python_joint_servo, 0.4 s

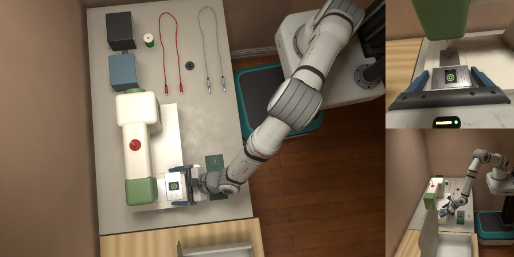R joints -45 60 93 -108 42 -32, 640 384 846, 82 -8 -57, -9 -100 1, 105. Torso joints 549. Camera 577 390 1968, -4 -17 -98, -98 19 0
arm.servo_j([-0.790, 1.046, 1.627, -1.880, 0.730, -0.562])
arm.gripper.move(0.105)
torso.move(0.549)

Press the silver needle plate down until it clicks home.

arm.servo_j([-0.788, 1.031, 1.630, -1.861, 0.722, -0.587])
arm.gripper.move(0.070)
